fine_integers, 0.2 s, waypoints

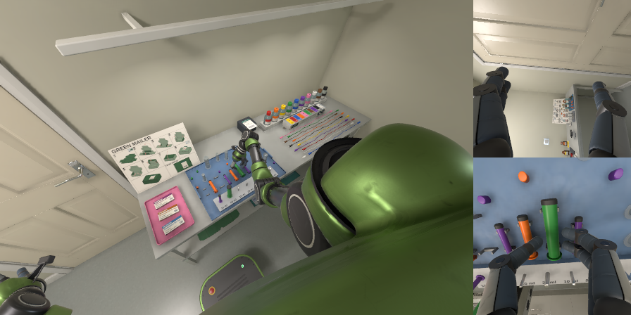R 576 -374 64, -1 0 -100, 1 -100 0, 29, tips 0 -23 144, 12 23 146, -12 23 146. L 467 482 388, 83 56 0, 0 0 -100, 126, tips 0 75 145, 12 -74 147, -12 -74 147. Base. Head -33 52. Camera 96 -42 899, 52 -34 -78, -55 -84 0
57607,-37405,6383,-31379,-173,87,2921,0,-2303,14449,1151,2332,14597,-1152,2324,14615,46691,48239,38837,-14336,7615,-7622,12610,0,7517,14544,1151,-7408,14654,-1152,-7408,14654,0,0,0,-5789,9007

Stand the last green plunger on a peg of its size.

57703,-37445,4993,-31437,-181,152,841,0,-703,13849,1152,932,14197,-1152,924,14215,46699,48224,38855,-14348,7612,-7627,12610,0,7519,14542,1151,-7410,14652,-1152,-7410,14652,5,-5,0,-5786,9007
